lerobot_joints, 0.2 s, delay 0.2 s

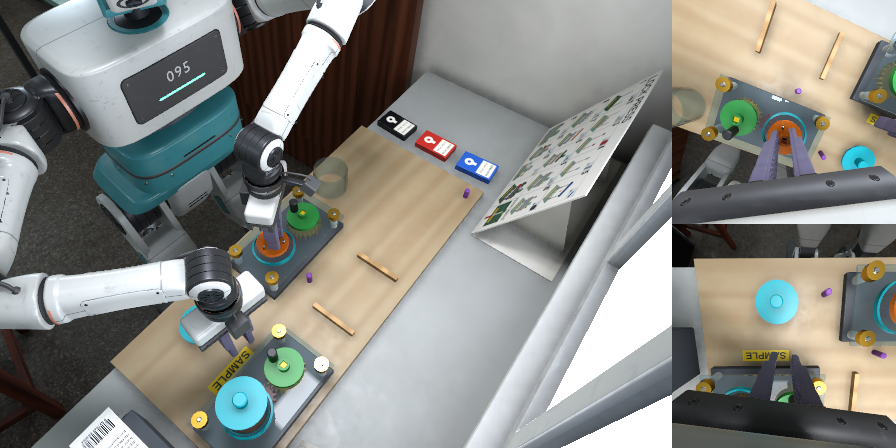R joints 86 44 -90 99 -93 87 59, 474 -206 62, 0 0 -100, 7 100 0, 26. L joints 120 3 -120 102 -63 59 118, 374 -19 94, 0 0 -100, 57 -82 0, 19. Torso joints 308. Base. Camera 820 -324 909, -38 42 -82, 73 68 0
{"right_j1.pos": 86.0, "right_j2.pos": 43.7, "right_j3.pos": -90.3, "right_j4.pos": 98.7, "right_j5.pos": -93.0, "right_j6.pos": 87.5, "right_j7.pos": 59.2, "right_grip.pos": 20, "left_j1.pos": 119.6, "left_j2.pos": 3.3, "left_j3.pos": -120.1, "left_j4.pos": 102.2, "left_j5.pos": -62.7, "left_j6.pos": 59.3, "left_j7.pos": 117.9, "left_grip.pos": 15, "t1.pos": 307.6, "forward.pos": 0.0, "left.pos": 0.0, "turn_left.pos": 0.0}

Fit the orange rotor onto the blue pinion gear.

{"right_j1.pos": 86.0, "right_j2.pos": 43.7, "right_j3.pos": -90.3, "right_j4.pos": 98.7, "right_j5.pos": -93.0, "right_j6.pos": 87.5, "right_j7.pos": 59.2, "right_grip.pos": 20, "left_j1.pos": 118.5, "left_j2.pos": 2.6, "left_j3.pos": -121.2, "left_j4.pos": 102.1, "left_j5.pos": -63.9, "left_j6.pos": 58.0, "left_j7.pos": 118.5, "left_grip.pos": 0, "t1.pos": 307.6, "forward.pos": -0.1, "left.pos": 0.0, "turn_left.pos": 0.0}
